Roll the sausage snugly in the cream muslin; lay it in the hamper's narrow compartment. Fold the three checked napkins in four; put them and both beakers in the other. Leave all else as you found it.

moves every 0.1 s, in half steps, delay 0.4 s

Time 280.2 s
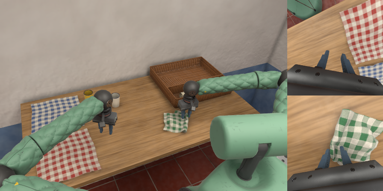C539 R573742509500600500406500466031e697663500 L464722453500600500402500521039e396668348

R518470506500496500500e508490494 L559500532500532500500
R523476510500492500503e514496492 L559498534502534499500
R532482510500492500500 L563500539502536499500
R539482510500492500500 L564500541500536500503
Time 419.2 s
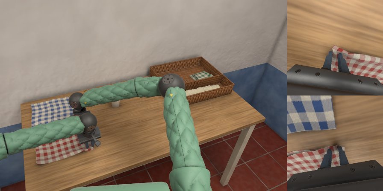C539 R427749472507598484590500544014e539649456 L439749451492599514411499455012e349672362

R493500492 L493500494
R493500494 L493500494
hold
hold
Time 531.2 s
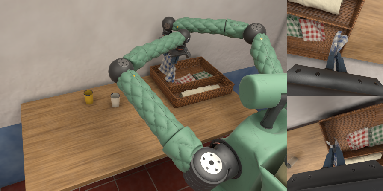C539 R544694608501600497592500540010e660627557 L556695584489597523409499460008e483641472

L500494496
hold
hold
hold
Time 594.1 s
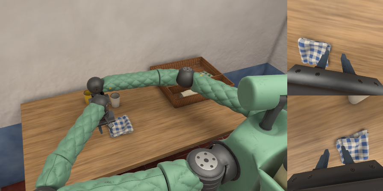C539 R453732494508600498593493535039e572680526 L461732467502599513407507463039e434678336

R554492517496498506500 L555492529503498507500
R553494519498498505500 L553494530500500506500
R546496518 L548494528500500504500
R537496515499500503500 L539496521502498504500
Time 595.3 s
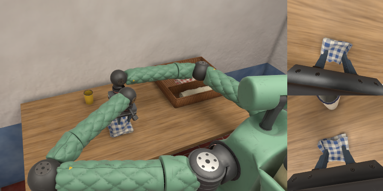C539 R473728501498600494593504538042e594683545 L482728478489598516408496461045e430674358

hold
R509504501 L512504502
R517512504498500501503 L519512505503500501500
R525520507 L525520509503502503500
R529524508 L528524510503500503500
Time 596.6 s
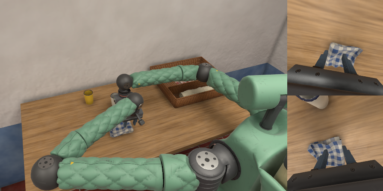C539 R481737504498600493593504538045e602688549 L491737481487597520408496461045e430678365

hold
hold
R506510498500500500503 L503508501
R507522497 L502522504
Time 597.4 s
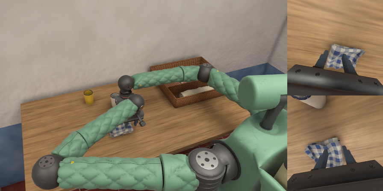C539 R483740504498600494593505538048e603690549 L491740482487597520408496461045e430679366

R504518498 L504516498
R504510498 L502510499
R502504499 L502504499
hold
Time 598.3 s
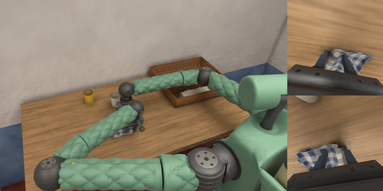C539 R483749504497600494593505538048e604695549 L491749482486597521408495461045e430683367

R494500496500500500482 L494502496499500498483
R497500497 L496502495
R497500497500500500493 L497502497500500500492
R497500497 L497502497
R497500497500500500493 L496502495499500498493
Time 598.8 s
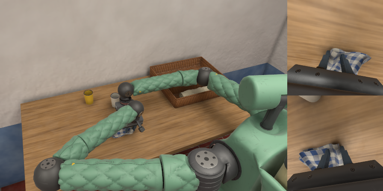C539 R481749503497600494593505538027e602695548 L490749481486597521408495461027e430683365

R495500498 L496502495
R494502496500500500495 L496502495500500500495
R494502496 L494502496
R496500495500500500495 L494502496500500500495
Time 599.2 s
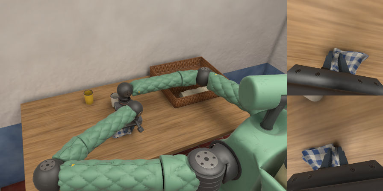C539 R480749503497600494592505538013e601695548 L489749481486597520408495461013e430683364

R497502497 L496502495500500500495
R497502497 L496502495
hold
R499502498
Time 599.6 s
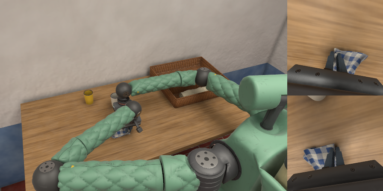C539 R479749502497600494592505538003e600695547 L487749480486597521408495461003e430683362

hold
hold
hold
R502496499 L500498500
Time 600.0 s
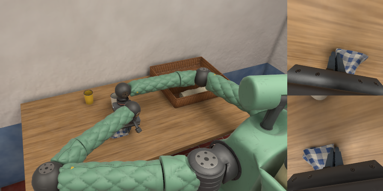C539 R478749502497600494592505538003e599695546 L487749480486597521408495461003e430683361

R502490499 L499492498
R500480500499500498500 L499482498
R500468500501500497500 L499472498501500497500
R500462500 L502464499e500488496
R499460498 L499460498e499484498
R497454499502500499500 L499456498e499482498
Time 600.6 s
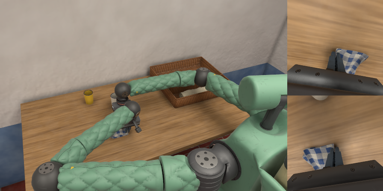C539 R478748502498600493592505538003e598694546 L486748480486597520408495461003e430682361

R497452499501500497500 L497452499499500498500
R495438498 L496440500501500497500
R496438495501500497500 L495438498
R494430496 L497432497501500497500
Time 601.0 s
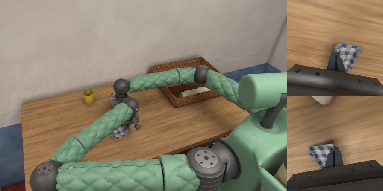C539 R477741502499600494593503538003e597689546 L485741480488597521408497461003e430679359

R496430500501500497500 L497430499
R499434503 L498434501
R502436504 L502434504
R507436506 L506438508e498478512
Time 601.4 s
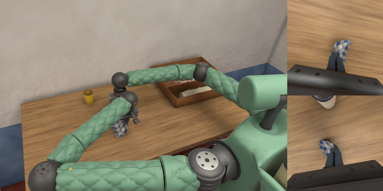C539 R475728502501600495593501538003e594681545 L484729480489597522408498461003e430675357

R511438511 L509438511
R513438516 L514438514
R515442515 L516442517
R513464510 L511464511
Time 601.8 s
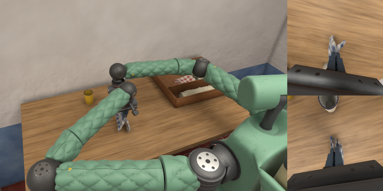C539 R474715502501600495593501538003e594674544 L483715480490597522408499461003e430671358

hold
hold
hold
hold
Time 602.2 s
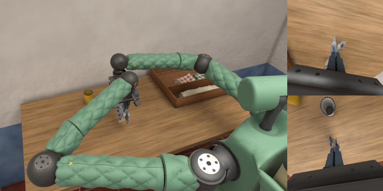C539 R477703505501600495593501538003e596669545 L485703483490597522408499461003e430666363

hold
hold
hold
R502496499
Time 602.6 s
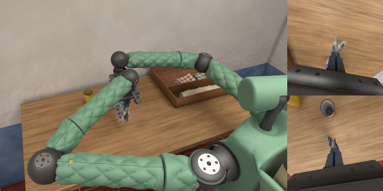C539 R477703505502600495593500538003e596669545 L485703483490597522408499461003e430666363

hold
hold
hold
hold
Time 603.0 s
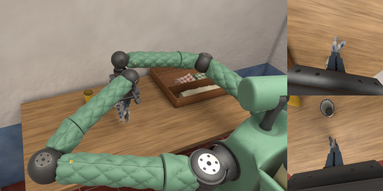C539 R477703506501600495593501538003e596669545 L486703483490597522408499461003e430666363

hold
R509488507 L510488509
R518478517 L518478517
R527468528 L527468528
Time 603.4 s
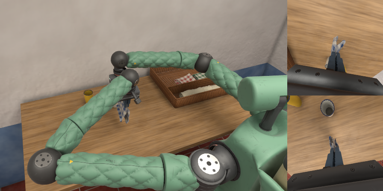C539 R477703506501600495593501538003e596669545 L485703483490597522408499461003e430666363

R533464534e524470512 L534462536
R536460541e531452513 L535462542
R535460544e529462512 L535462542
R534464546 L535464544502500499500
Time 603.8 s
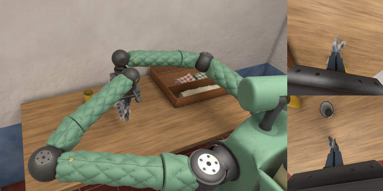C539 R479700508501600495593501538003e599667547 L487700486490597522408499461003e430665369

R537468548 L537466548
R538470551 L538470551
R538472551 L539472553e514480572
R539476553e529490512 L540476555
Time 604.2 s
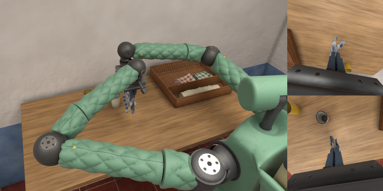C539 R486692517501600495593501538003e607658551 L495693495490597522408499461003e432660382

R540478555e534468510 L540478555
R539482558e534472510 L540484555
R540486559e535490512 L541488559
R540494561 L542492565
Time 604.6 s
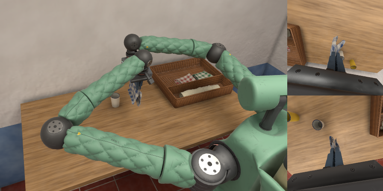C539 R494687528501600495593501538003e617655554 L502687506490597522408500461003e435654397

R543494569 L543496569
R545496577502498499500 L545498577500498500500
R546496585 L546498587
R546496591 L546496591e546496596
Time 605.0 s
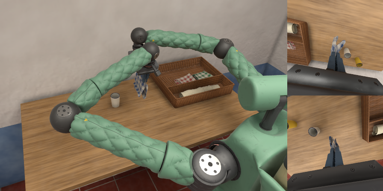C539 R502684541501600495593501538003e627651557 L511684519490597522408500461003e439651413

R547496598 L548496597e551496598
R547498599 L549496599e555500596
R547498598500498500500 L551498598e558504595
R546498591 L549496592e561504590
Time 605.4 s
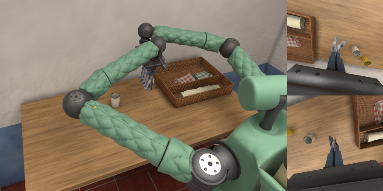C539 R511684558502600495592500539003e636652560 L520685536490597521408500460003e448650431

R547498582 L548494584503498501500e563502584
R547500567 L548496569
R544498555 L547496556
R545500540 L545500540
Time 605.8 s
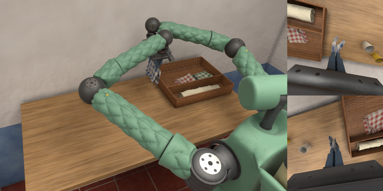C539 R521684580502600495592500539003e644653562 L530685558490597521408500460003e460648450

R543506526 L542504528
R540514518 L541512520
R539522516 L541522516e532514536
R533528512 L532530510
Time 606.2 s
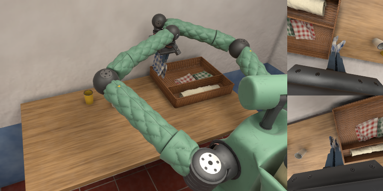C539 R531685594502600495592500539003e651654564 L541685573490597522409499460003e471647462

R527530508 L526532506
R517532504 L517532504
R509534501 L509532501
R504534498 L506534500
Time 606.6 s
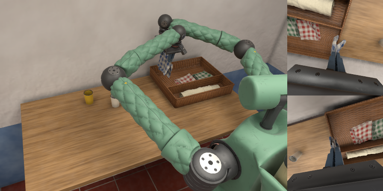C539 R540689599502600495592500539003e659657565 L550689577490597522409499460003e476649468

R504536498 L504538498
R504536498 L504538498
R502536499 L501534497
R501526497 L501526497e506518510
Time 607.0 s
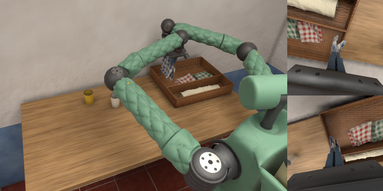C539 R543697600502600495592500539003e663661566 L553696579490597522409499460003e477653470

R500518496 L500518496e506516508
R500506496 L500506496
hold
hold
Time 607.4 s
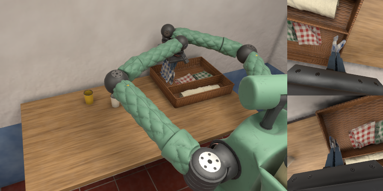C539 R544705601502600495592500539003e664665567 L554705579490597522408499460003e477657471

hold
hold
hold
R498496496 L498498496
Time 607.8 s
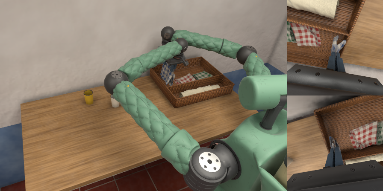C539 R544707600502600495592500539003e664666567 L554707579490597522408499460003e477657471

R496496495 L498498494
hold
L498496496
hold
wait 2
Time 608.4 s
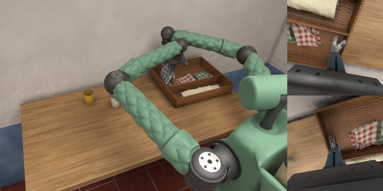C539 R544707600502600495592500539003e664666567 L554707579490597522409499460003e476657471

hold
R501504497 L499504498
R502512499 L502510499
R505520502 L505518502
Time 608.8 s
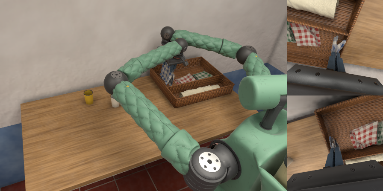C539 R544707600502600495592500539003e664666567 L553707579490597522409499460003e476657471

R509526505 L510524504
R513528505 L513528505
R515528505 L516526507
R519526505 L520526507
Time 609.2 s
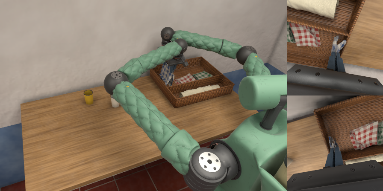C539 R544709601502600495592500539003e664667567 L554709579490597522409499460003e477659471

R525526507 L525528507e522522521
R528528510 L527530508
R531532511 L532530510
R536532513 L537532515
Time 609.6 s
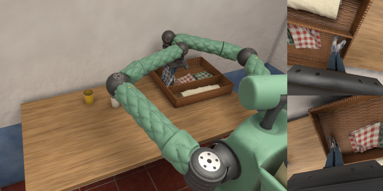C539 R547716602502600495592500539003e668670567 L557716581490597522409499460003e479663474

R542532517 L542532517
R544530517 L544532517
R546530518 L544530517e544528534
R544528519 L544528519e545520531
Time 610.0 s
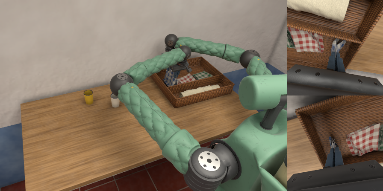C539 R554723605502600495592500539003e674674567 L563723583490597522409499460003e485666479

R544526517e521516498 L545526516
R544526517 L544524517
R539518516 L538518515
R534518514 L534518514
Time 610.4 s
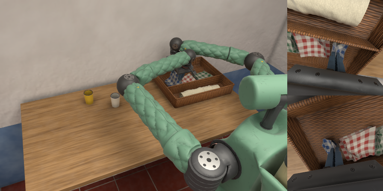C539 R563730609502600495592501539003e682677567 L573730588490597522409499460003e492669484

R529514512 L531514511
R525512509 L525510509
R519508505 L519510505
R514506503 L514508503
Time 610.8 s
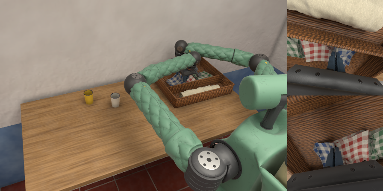C539 R572736613502600495592500539003e689679566 L582736592490597522409499460003e500673489

R510504503 L510504503
L504500500
R502498499 L502500499
L501498497
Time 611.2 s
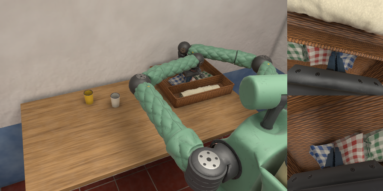C539 R577739616502600495592500539003e692680566 L587739594490597522409499460003e505675492

hold
R501496497
hold
hold
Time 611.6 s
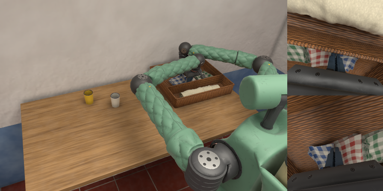C539 R579740616502600495592500539003e693681566 L588740595490597522408499460003e505675492

hold
R504496498500498500510 L504496500500500500510
R509496501500498500525 L510496503500500500526
R513496505 L514496503
R515496505 L514496503
